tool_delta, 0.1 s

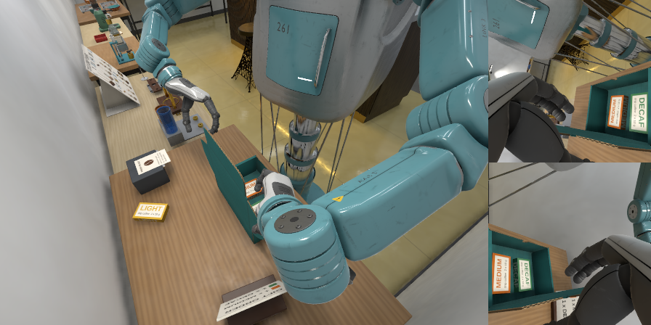R -149 382 482, 1 90 -45, 94 -16 -29, 67, tips 15 6 125, 21 88 126, 4 88 126. L 4 383 222, -39 89 23, -21 16 -97, 67, tips 15 -5 124, 21 -88 125, 4 -87 125. Base. Camera 631, -6 74 67, 100 7 0

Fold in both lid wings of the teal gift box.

R500501506500500500501t500500500i500499500m500499500 L501499506500500500499t500499500i500501500m500501500 B500500500
